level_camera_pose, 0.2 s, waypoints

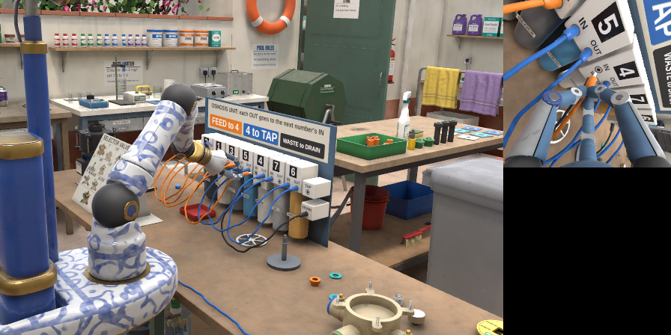R -29 527 1859, 72 48 50, 69 -44 -58, 2, tips 0 -8 147, 6 4 145, -8 7 148. Base. Camera 741, 1 26 97, 100 -4 0
R493632715572548550569456442002t500500500i500500500m500500500 B500500500

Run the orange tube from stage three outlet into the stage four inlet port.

R494632715573550547567457440000t500504498i497498498m505494497
